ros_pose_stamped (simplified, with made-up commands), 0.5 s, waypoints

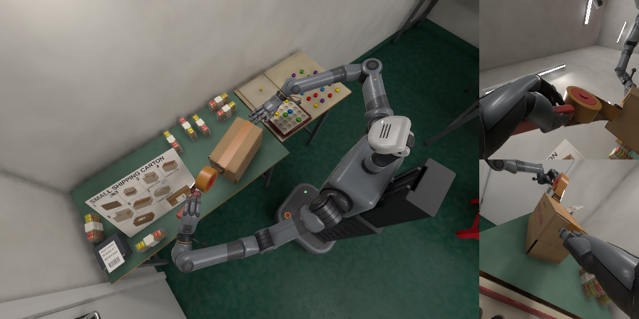R 573 -82 904, 8 28 -96, 28 91 29, 28, tips 58 103 74, 33 143 96, 6 153 101, -22 145 97. L 503 510 1060, 65 -73 -22, 11 38 -92, 16, tips 19 -28 124, 25 -62 124, 6 -58 121, -13 -54 116. Base. Camera 208 538 1968, 27 -29 -92, -76 -65 -2
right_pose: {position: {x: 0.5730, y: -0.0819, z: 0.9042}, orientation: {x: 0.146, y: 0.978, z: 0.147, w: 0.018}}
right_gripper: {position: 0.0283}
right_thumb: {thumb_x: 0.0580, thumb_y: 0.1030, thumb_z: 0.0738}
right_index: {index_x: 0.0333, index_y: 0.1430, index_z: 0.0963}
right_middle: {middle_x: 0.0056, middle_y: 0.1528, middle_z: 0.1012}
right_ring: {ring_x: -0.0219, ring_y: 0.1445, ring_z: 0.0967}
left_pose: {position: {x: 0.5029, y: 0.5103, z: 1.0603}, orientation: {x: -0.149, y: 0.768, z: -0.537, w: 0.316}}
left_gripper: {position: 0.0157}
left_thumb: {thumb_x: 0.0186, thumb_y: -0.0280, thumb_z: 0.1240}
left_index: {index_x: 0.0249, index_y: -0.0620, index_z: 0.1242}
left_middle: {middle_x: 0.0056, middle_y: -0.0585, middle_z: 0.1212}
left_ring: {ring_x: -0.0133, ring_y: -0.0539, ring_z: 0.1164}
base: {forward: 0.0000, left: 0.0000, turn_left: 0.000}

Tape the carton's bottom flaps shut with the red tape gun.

right_pose: {position: {x: 0.5727, y: -0.0823, z: 0.9044}, orientation: {x: 0.146, y: 0.978, z: 0.147, w: 0.018}}
right_thumb: {thumb_x: 0.0576, thumb_y: 0.1035, thumb_z: 0.0738}
right_index: {index_x: 0.0334, index_y: 0.1425, index_z: 0.0967}
right_middle: {middle_x: 0.0056, middle_y: 0.1521, middle_z: 0.1019}
right_ring: {ring_x: -0.0219, ring_y: 0.1445, ring_z: 0.0965}
left_pose: {position: {x: 0.5012, y: 0.5224, z: 1.0077}, orientation: {x: -0.181, y: 0.677, z: -0.643, w: 0.308}}
left_gripper: {position: 0.0011}
left_thumb: {thumb_x: 0.0202, thumb_y: -0.0641, thumb_z: 0.1089}
left_index: {index_x: 0.0232, index_y: -0.0439, index_z: 0.1166}
left_middle: {middle_x: 0.0056, middle_y: -0.0478, middle_z: 0.1156}
left_ring: {ring_x: -0.0123, ring_y: -0.0448, ring_z: 0.1115}
